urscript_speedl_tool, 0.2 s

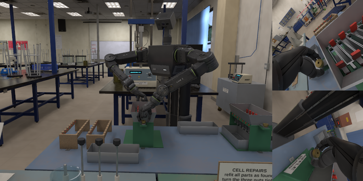R 48 381 1558, 6 94 -34, 98 0 18, 30, tips 13 20 105, 20 64 106, 5 61 106, -8 34 55, -18 33 50. L 53 379 1188, -1 100 -1, 100 1 7, 29, tips 12 -20 105, 21 -62 106, 5 -62 106, -8 -34 55, -18 -33 50. Base. Camera 562, 0 17 99, 100 -1 0

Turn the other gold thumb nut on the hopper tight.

speedl(in_tool([-0.013, 0.001, -0.001, 0.00, 0.00, 0.00]), a=5) # right
rq_move(209) # right
set_thumb([0.000, 0.000, 0.000]) # right
set_index([0.002, -0.012, -0.001]) # right
set_middle([0.000, -0.005, -0.003]) # right
set_ring([0.000, 0.000, 0.000]) # right
set_little([0.000, 0.000, 0.000]) # right
speedl(in_tool([0.015, 0.001, 0.001, 0.00, 0.00, 0.00]), a=5) # left
rq_move(211) # left
set_thumb([0.000, 0.000, 0.000]) # left
set_index([-0.001, 0.007, -0.002]) # left
set_middle([0.000, 0.006, -0.004]) # left
set_ring([0.000, 0.000, 0.000]) # left
set_little([0.000, 0.000, 0.000]) # left
set_base([0.000, 0.000, 0.00])
